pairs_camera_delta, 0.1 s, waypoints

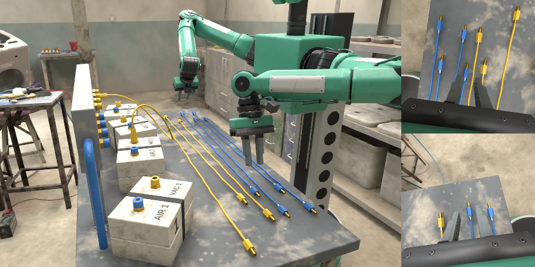R -86 -178 1471, -18 57 80, 94 -15 32, 30. L 147 75 823, 10 99 7, -94 11 -31, 24. Base. Camera 1270, -1 -93 -36

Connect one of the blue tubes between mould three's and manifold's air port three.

R: position x=+1 y=+19 z=+7 rotation rx=+0.1 ry=+2.1 rz=+1.3 | L: position x=+1 y=+17 z=+6 rotation rx=-1.5 ry=+1.0 rz=-0.6 | base forward=+0 left=+0 turn_left=+0.0
